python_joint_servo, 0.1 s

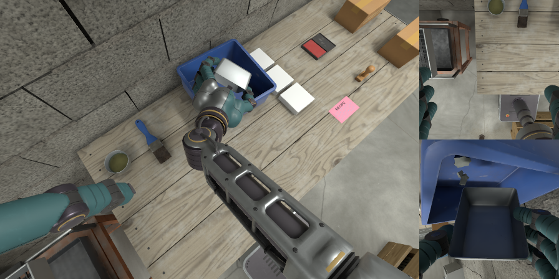R joints -43 97 -62 55 -21 48 32, 981 -104 187, 51 -72 -47, 86 45 25, 121, tips 0 -76 232, 37 55 234, 0 73 235, -37 69 235. L joints 1 36 -13 58 -12 82 80, 791 419 486, 0 0 -100, 0 -100 0, 202, tips 0 120 232, 37 -117 234, 0 -117 234, -37 -117 234. Torso joints 233. Camera 703 214 766, 24 -21 -95, -62 -78 2
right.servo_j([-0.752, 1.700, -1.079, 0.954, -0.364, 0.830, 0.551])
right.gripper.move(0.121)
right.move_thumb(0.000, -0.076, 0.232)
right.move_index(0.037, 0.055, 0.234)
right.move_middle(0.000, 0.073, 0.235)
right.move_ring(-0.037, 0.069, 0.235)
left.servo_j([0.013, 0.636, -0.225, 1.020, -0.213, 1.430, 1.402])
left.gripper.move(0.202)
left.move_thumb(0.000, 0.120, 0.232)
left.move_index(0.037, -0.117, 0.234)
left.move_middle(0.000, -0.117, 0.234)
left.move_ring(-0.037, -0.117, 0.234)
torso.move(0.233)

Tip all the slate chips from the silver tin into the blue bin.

right.servo_j([-0.790, 1.777, -1.140, 0.948, -0.390, 0.857, 0.602])
right.gripper.move(0.107)
right.move_thumb(0.000, -0.056, 0.231)
right.move_middle(0.000, 0.055, 0.234)
right.move_ring(-0.037, 0.053, 0.234)
